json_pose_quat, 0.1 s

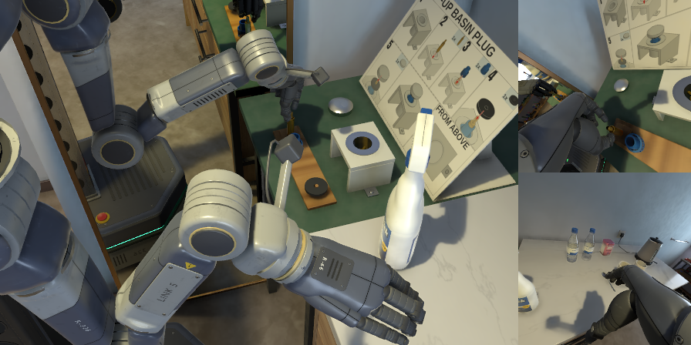R 474 -214 270, 29 23 -93, 86 -49 14, 96, tips 15 -12 123, 21 106 124, 4 106 125, -13 107 122, -28 104 102. L 434 331 90, 0 -1 -100, -44 -90 1, 12, tips 15 -27 124, 15 -66 125, 6 -43 74, -10 -40 66, -21 -39 60. Base. Camera 349 -560 866, 1 68 -73, 100 -5 -4
{"right": {"position": [0.474, -0.214, 0.270], "rotation": [0.026, -0.842, -0.506, -0.185], "gripper": 0.096, "thumb": [0.015, -0.012, 0.123], "index": [0.021, 0.106, 0.124], "middle": [0.004, 0.106, 0.125], "ring": [-0.013, 0.107, 0.122], "little": [-0.028, 0.104, 0.102]}, "left": {"position": [0.434, 0.331, 0.090], "rotation": [0.003, 0.975, -0.224, 0.001], "gripper": 0.012, "thumb": [0.015, -0.027, 0.124], "index": [0.015, -0.066, 0.125], "middle": [0.006, -0.043, 0.074], "ring": [-0.010, -0.040, 0.066], "little": [-0.021, -0.039, 0.060]}, "base": [0.000, 0.000, 0.000]}

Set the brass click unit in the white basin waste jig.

{"right": {"rotation": [0.027, -0.842, -0.506, -0.186]}, "left": {"position": [0.434, 0.331, 0.074], "rotation": [-0.001, 0.976, -0.219, 0.002], "gripper": 0.008, "thumb": [0.015, -0.031, 0.124], "index": [0.015, -0.061, 0.125], "ring": [-0.011, -0.040, 0.066], "little": [-0.021, -0.039, 0.059]}}
